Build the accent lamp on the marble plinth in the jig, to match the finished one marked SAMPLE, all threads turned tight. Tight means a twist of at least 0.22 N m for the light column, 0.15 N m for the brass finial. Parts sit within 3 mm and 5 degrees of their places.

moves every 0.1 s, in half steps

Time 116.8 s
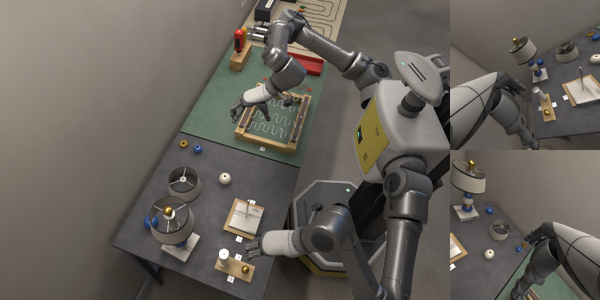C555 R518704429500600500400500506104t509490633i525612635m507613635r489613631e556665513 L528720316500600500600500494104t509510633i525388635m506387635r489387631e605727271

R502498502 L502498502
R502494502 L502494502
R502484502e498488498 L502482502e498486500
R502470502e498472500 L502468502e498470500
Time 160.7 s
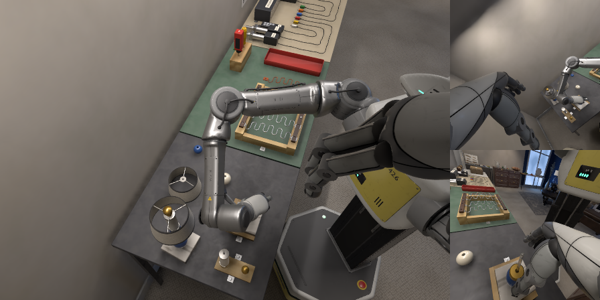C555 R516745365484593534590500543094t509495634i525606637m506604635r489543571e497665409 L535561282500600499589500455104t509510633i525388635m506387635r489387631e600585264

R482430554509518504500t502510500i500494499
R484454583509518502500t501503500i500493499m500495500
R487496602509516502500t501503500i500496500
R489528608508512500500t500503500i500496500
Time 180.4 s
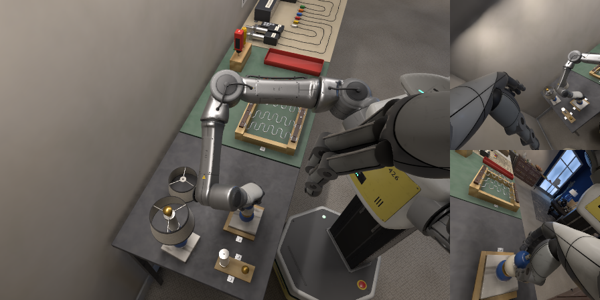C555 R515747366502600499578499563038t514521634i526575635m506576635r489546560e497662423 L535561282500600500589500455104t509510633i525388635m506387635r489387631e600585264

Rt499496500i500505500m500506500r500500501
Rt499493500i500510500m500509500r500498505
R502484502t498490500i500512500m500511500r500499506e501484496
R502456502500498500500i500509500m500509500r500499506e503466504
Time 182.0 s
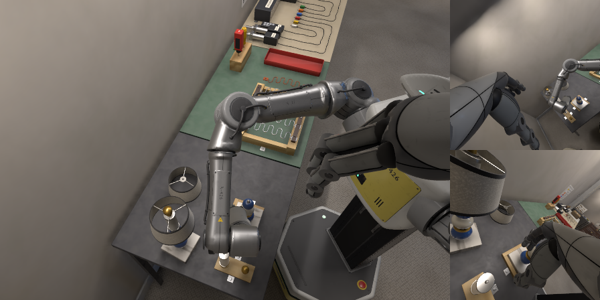C555 R501738338502600501485499599062t512512634i526589635m506590635r489543571e504650385 L535561282500600500589500455104t509510633i525388635m506387635r489387631e600585264

R470534430498442502500
R477528443496450503500
R485518464496466503500
hold
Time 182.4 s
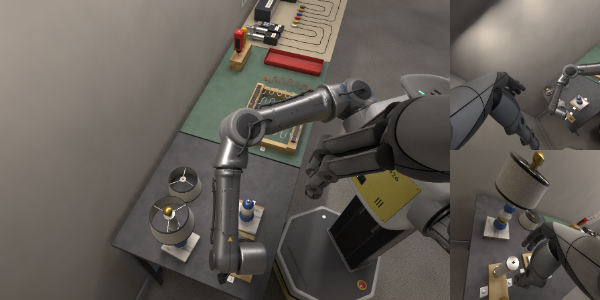C555 R494745324501600501447500585062t512512634i526589635m506590635r489543571e507652376 L535561282500600500589500455104t509510633i525388635m506387635r489387631e600585264

R500502498498496502500
hold
hold
hold
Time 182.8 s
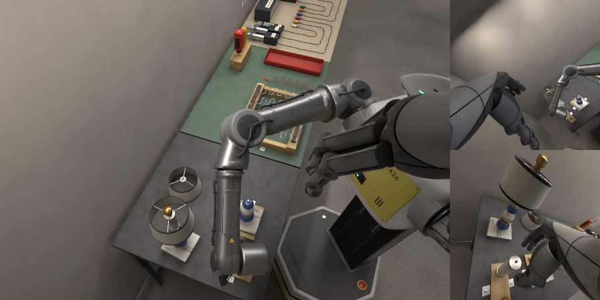C555 R494745323500600501445500584062t512512634i526589635m506590635r489543571e508652375 L535561282500600500589500455104t509510633i525388635m506387635r489387631e600585264

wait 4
R501498504
hold
R501498504
hold
hold
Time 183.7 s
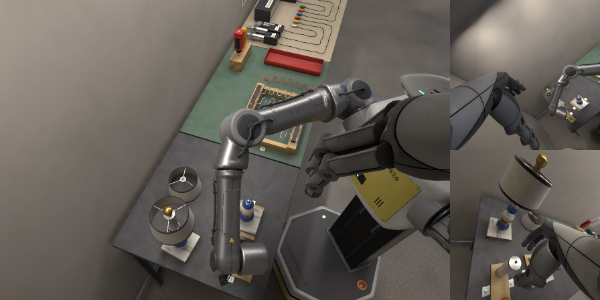C555 R494745324500600501445500584062t512512634i526589635m506590635r489543571e508652375 L535561282500600500589500455104t509510633i525388635m506387635r489387631e600585264

R500516502t501504500i500497500m500496500
R500534502498500500500t501507500i500493500m500493500
R500544502t502510500i500490500m500490500
R500542502t502510500i500489500m500490500
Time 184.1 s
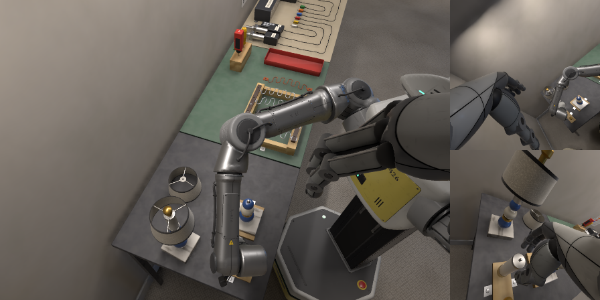C555 R494752324500600500445500584048t513518634i526583636m506583636r489543571e507657374 L535561282500600500589500455104t509510633i525388635m506387635r489387631e600585264

R500538502t502510500i500489500m500489500
R500532502t502509500i500489500m500489500
R500518502t501509500i500494500m500495500
Rt500498500i500499500m500495500
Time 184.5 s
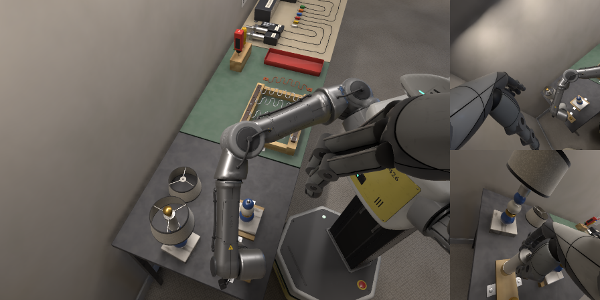C555 R494758323500600500445500584028t515527634i526571636m506571636r489543571e508661373 L535561282500600500589500455104t509510633i525388635m506387635r489387631e600585264

Rt500506498i499496498m500497498r500500499
Rt501515496i498491498m500493497r500500497
Rt502523494i498489497m500492496
Rt501518496i499491498m500493498r500500497
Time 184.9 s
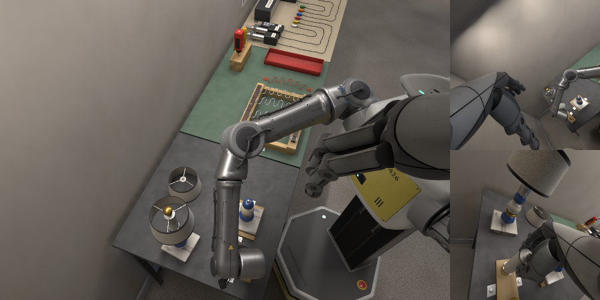C555 R493758323500600500445500584026t515528634i526570636m506570635r489543569e508661373 L535561282500600500589500455104t509510633i525388635m506387635r489387631e600585264

Rt501519495i499490497m500492497r500500497
Rt501520494i498490497r500500497
Rt501520494r500500497
Rt501520494r500501497
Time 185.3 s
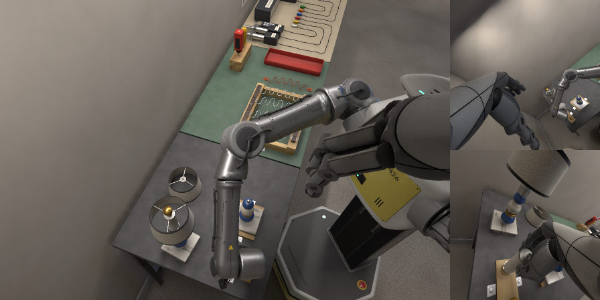C555 R494758323500600500445500584026t515528634i526570636m507570635r489543565e508661373 L535561282500600500589500455104t509510633i525388635m506387635r489387631e600585264

Rt501520494r500501497
Rt501520495
R503496504t501520495r500501498
R503472504t501520495
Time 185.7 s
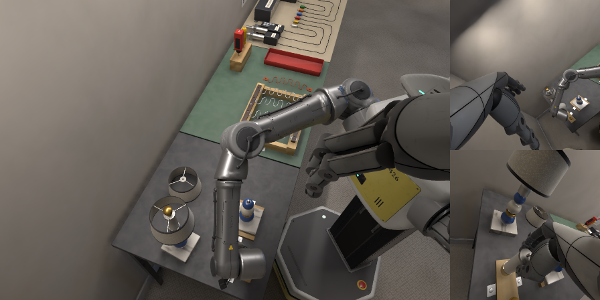C555 R494758323500600500445500584026t515528634i526571636m507570635r489544562e508661373 L535561282500600500589500455104t509510633i525388635m506387635r489387631e600585264

R501442504t501520494r500501499
R505422507500494500500t501520494r500502499
R511414516500484500500t501520494
R521414533500468500500t501520494
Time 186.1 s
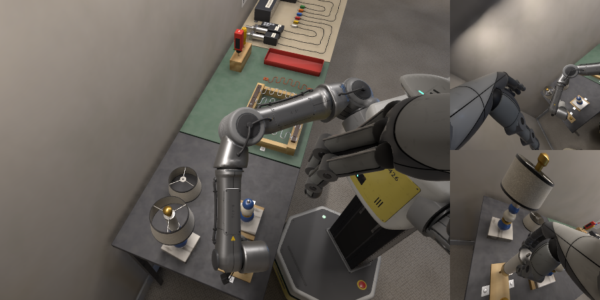C555 R494744325500600500441500580026t515528634i526571636m507570635r489547560e507650377 L535561282500600500589500455104t509510633i525388635m506387635r489387631e600585264

R530416547500452500500t501520494
R536420558500442500500t501520494
R539424566500440500500t501520494
R539428572502442500500t501520494
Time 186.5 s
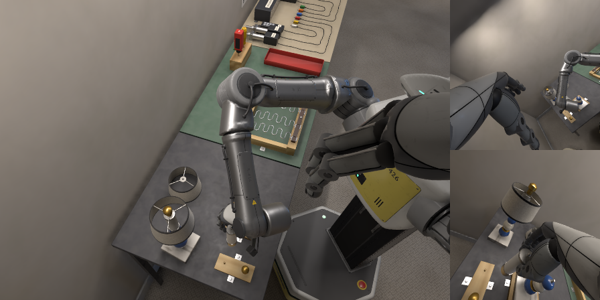C555 R501727336499600499414500551026t515528634i526571636m507570635r489547560e507631394 L535561282500600500589500455104t509510633i525388635m506387635r489387631e600585264

R537432576502444500500t501520494
R536438581502450498500t501519494e520438614
R535444583502454498500t501519494e525448619
R529454574500464500500t501519494e523464610
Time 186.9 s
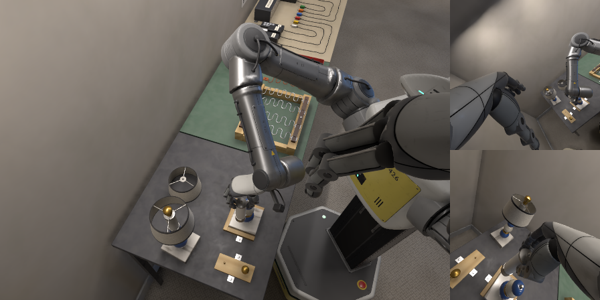C555 R507716351500600499402500519026t515528634i526571636m507570635r489547560e510617418 L535561282500600500589500455104t509510633i525388635m506387635r489387631e600585264

R522468559500474500500t501520495e521480588
R512484532t501520495
R504494509502496498500t501519495
Rt501520494
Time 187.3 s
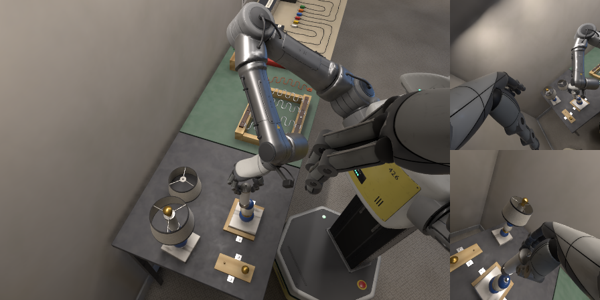C555 R511710361500600499400500503026t515528634i526571636m507570635r489547560e513614430 L535561283500600499589500455104t509510633i525388635m506387635r489387631e600585264

Rt501520494
Rt500520494
Rt500520494
Rt500519494
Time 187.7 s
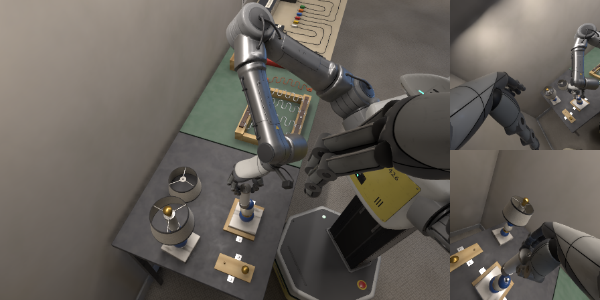C555 R511710361501600499400501503026t515528634i526571636m507570635r489547560e513614430 L535561282500600500589500455104t509510633i525388635m506387635r489387631e600585264

Rt500519494
Rt500519494
Rt500520495
Rt500520495
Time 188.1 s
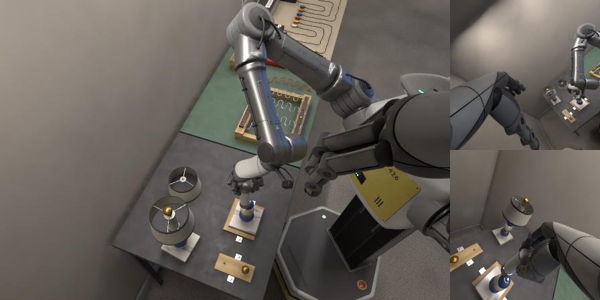C555 R511710361501600499400501503026t515528634i526571636m507570635r489547560e513615430 L535561282500600500589500455104t509510633i525388635m506387635r489387631e600585264

Rt500519495
Rt500520494i499489497
Rt500520494
Rt500520494
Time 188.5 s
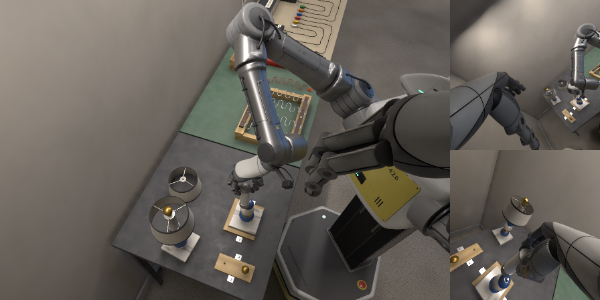C555 R511710361501600499400501503026t515528634i526571636m507570635r489547560e513615430 L535561282500600500589500455104t509510633i525388635m506387635r489387631e600585264

Rt500520494
Rt500520494
Rt500519494
R507498507t500519494
R518502519t500519494
R523504526498502502500t500520494
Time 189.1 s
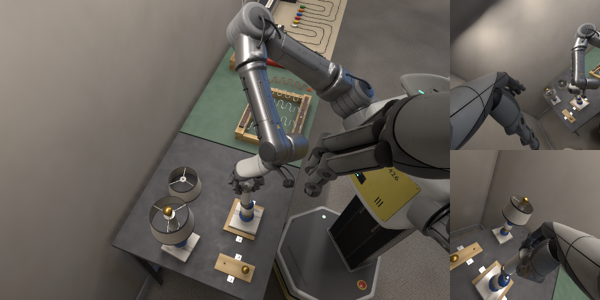C555 R512711362501600499400501503026t515528634i527571636m507570635r489547560e513614431 L535561282500600500589500455104t509510633i525388635m506387635r489387631e600585264

R521508526t500519494
R514510520t500519494
R508512509t500519494
R502512502t500519495
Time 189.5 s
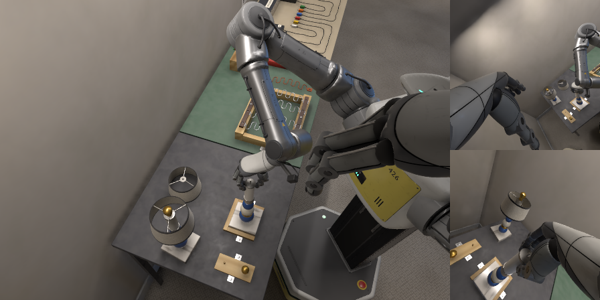C555 R515713366500600498400500504026t515528633i527571636m507570635r489547560e513615432 L535561282500600500589500455104t509510633i525388635m506387635r489387631e600585264

R502512500t500519495
R502512502t500519495
R504512501t500520495
R502508502t500520495
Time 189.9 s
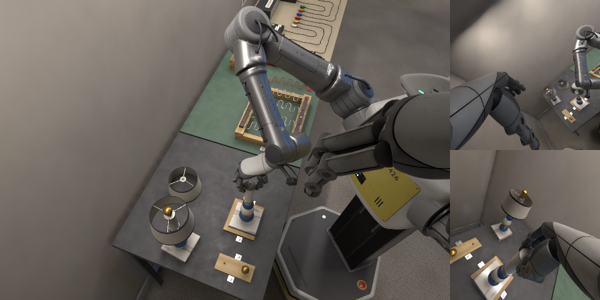C555 R515716366500600499400500504026t515528634i527570636m507570635r489547560e511617430 L535561282500600500589500455104t509510633i525388635m506387635r489387631e600585264

Rt500520494
Rt500520494
R502502500t500520494
Rt500520495
R502502500500522500500t500518495i498490497m500493498
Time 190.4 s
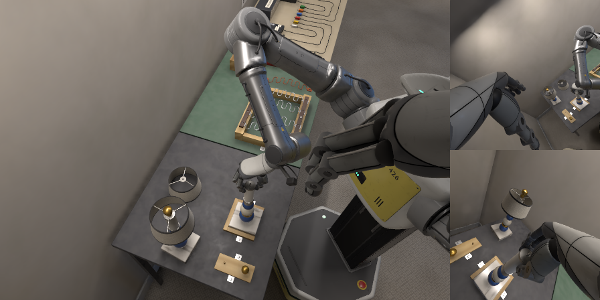C555 R515716366500600499400500504026t515528634i527570636m507570635r489547560e511618430 L535561282500600500589500455104t509510633i525388635m506387635r489387631e600585264

R504502499500564500500t500517495i498491497m500494498e487506431
R504502499502596500500t500516496
R504502497502606500500t500515496
R504502499502608500500t500515496i498491498e486526440
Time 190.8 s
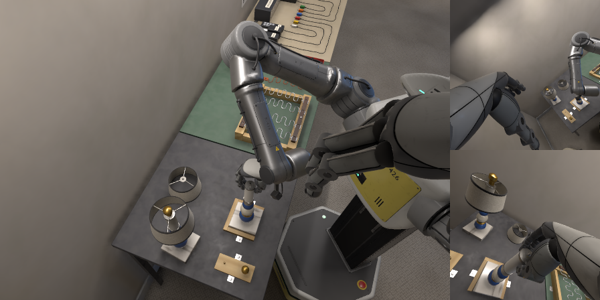C555 R515716366499600499419500559026t515528634i526571635m507571635r489547560e509620416 L535561282500600500589500455104t509510633i525388635m506387635r489387631e600585264

R504502499500608500500t499514496
R504502499500608500500t499514496m500494498
R504502499500608500500t499514496
R502502500500608500500t499513497e485532505
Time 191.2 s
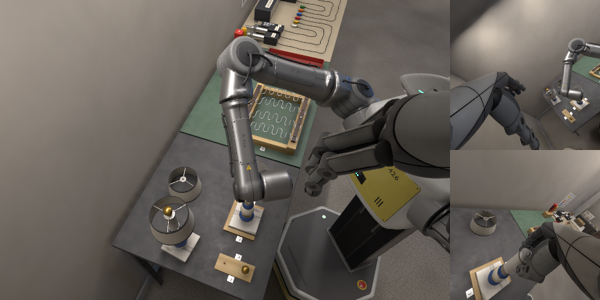C555 R515716366498600500475499597026t515529633i526571636m507571635r489547560e506626411 L535561282500600500589500455104t509510633i525388635m506387635r489387631e600585264

R502502500500608498500t499513497
R502502500498608498500t499513497
R502502500498608498500t499513497e490526545
R502502500498608500500t499513496i499491497
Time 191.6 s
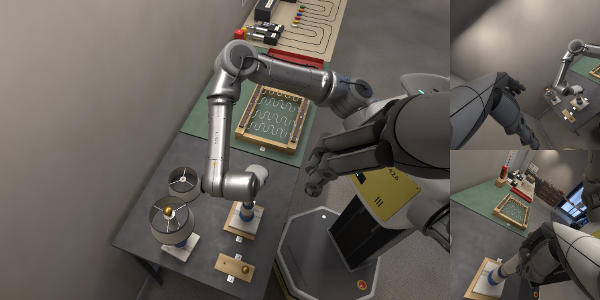C555 R515716366499600502551499586026t515528634i526571636m507571635r489547560e504631417 L535561282500600500589500455104t509510633i525388635m506387635r489387631e600585264

R502502500500608500500t499514496
R500502500498608498500t499514497
R500502500498608498500t499514497m499495499e511508586
R500500500498608500500t499514497i498492498
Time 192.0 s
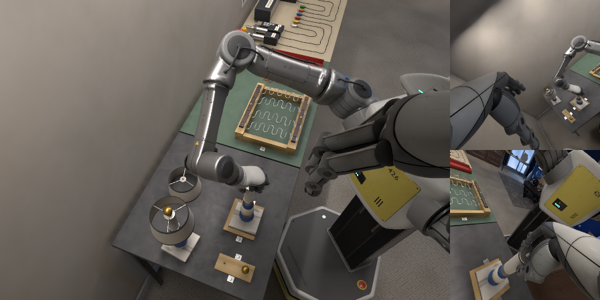C555 R515717366500600502597499525026t515528634i527570635m507570635r489547560e504633433 L535561282500600500589500455104t509510633i525388635m506387635r489387631e600585264

R500500500498608500500t500515497
R500500500498608500500t500514496
R500502500498610498500t500515496
R500502502498608500500t500514496
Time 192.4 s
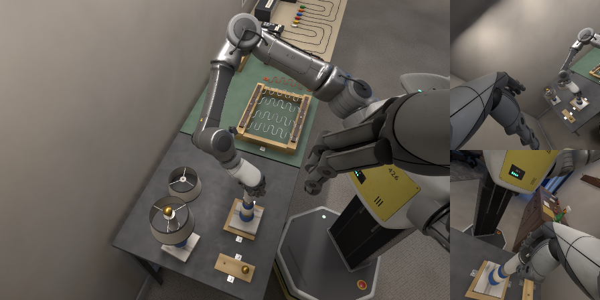C555 R515717366501600502581500441026t515528634i526570635m506570635r489547560e510632452 L535561283500600500589500455104t509510633i525388635m506387635r489387631e600585264

R500500502498608500500t500514497e548472570
R500502502498608500500t499514497
R500502502498606502500t499514497e543454530
R502500502498584502500t499514497
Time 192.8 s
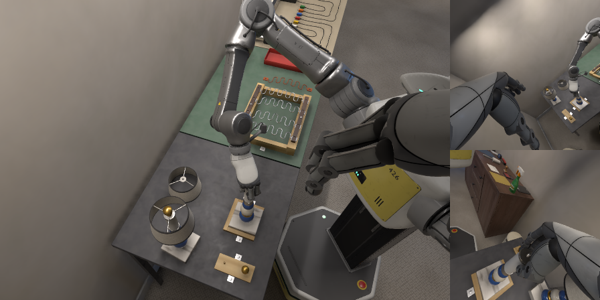C555 R515717366501600501516501401026t515528634i526571635m506570635r489547560e520624463 L535561282500600500589500455104t509510633i525388635m506387635r489387631e600585264

R502500500496544501500t499514497
Rt499514496
Rt499515496
Rt499515496
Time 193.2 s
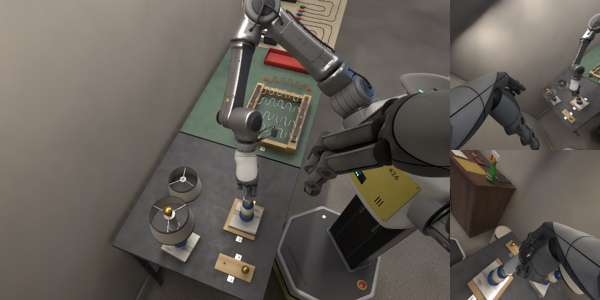C555 R515717366501600499497499400026t515528634i526570635m506570635r489547560e523619462 L535561283500600500589500455104t509510633i525388635m506387635r489387631e599585264

Rt500508498i499496499m500498499
Rt500501500i500499500m500499500
R502502502500498500500t500499500i500501500m500501500
R502502502500496500500
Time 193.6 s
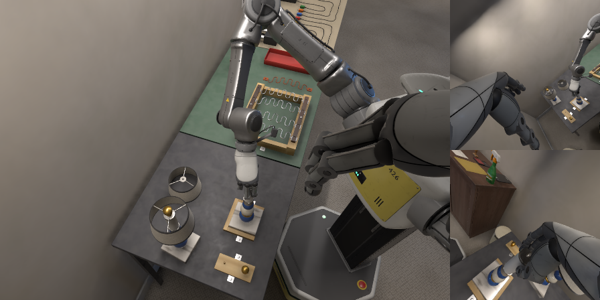C555 R515717366501600499498499400028t515526634i527571635m506571635r489547560e523619462 L535561282500600500589500455104t509510633i525388635m506387635r489387631e599585264

R502502500500476500500t500499500i500501500m500501500
R502500500500434500500t500499500i500501500m500501500
R500498502500402500500t499496500i500504500m500505500
R500498500500392498500t499495500i500506500m500507500r500498505
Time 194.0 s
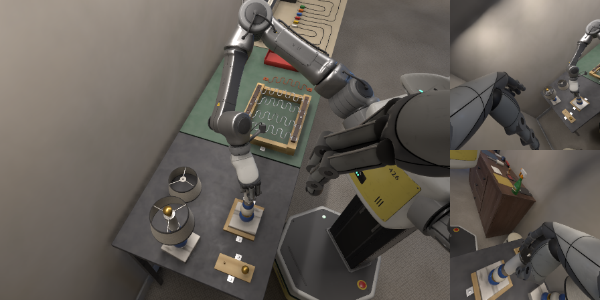C555 R515717366501600501538500408033t514524634i527574635m506573635r489547560e517632464 L535561283500600499589500455104t509510633i525388635m506387635r489387631e600585264

R502498498500388498500t499497500i499505500m501506500r500497507
R503498495500388500500t500500501m501503500r500497507e447526415
R506498497500388500500t500502500r500499506
R506498497502388500500
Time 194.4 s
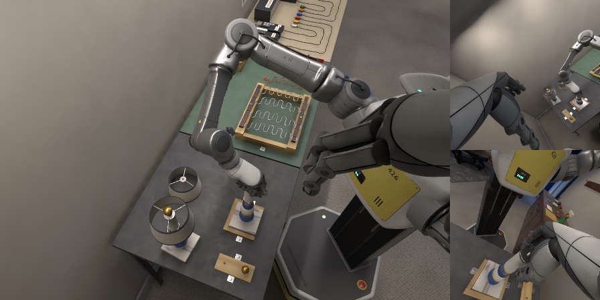C555 R515717366501600500594499465041t514522634i526579635m507579635r489543569e507638449 L535561282500600500589500455104t509510633i525388635m506387635r489387631e600585264

R504498499502388500500
R504498499502390502500r500500501e475496395
R504498499502388502500
R504498499502388502500
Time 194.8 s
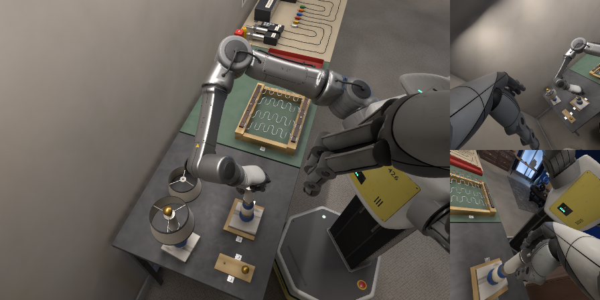C555 R515717366501600500590500544039t514523634i526579635m507579635r489544571e502638429 L535561282500600500589500455104t509510633i525388635m506387635r489387631e600585264

R504498499502388502500e498482415
R502496502503388504500
R502496502503388504500
R502498502502388502500
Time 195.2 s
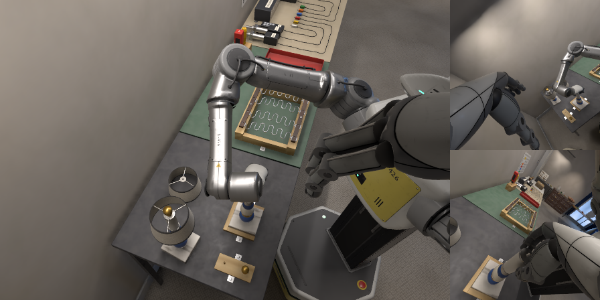C555 R515717366500600500529500596039t514523634i526579635m507579635r489544571e502635416 L535561282500600500589500455104t509510633i525388635m506387635r489387631e600585264

R502498502500388502500e519454464
R502496502501388504500e526438477
R503496504501388504500
R503496504500388502500e516466521
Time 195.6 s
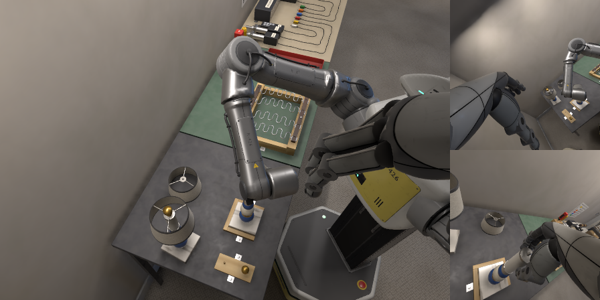C555 R515717366499600499449500586039t514523634i526579635m507579635r489544571e506625412 L535561282500600500589500455104t509510633i525388635m506387635r489387631e600585264

R501496504500390502500
R499496504500390502500
R500498502500388500500
R500498502498390500500
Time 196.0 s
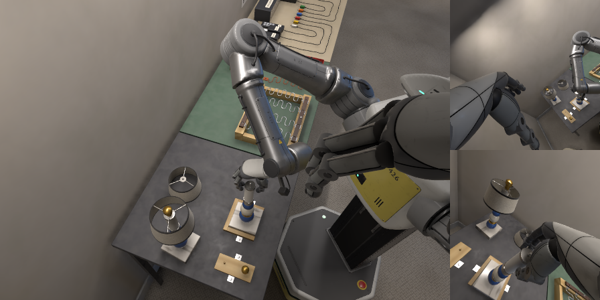C555 R515717366500600500402500522039t514523634i526579635m507579635r489544571e509621425 L535561282500600500589500455104t509510633i525388635m506387635r489387631e600585264

R501498504498390500500
R503496504498390500500
R503496504498392500500e546514634
R500496502496400501500
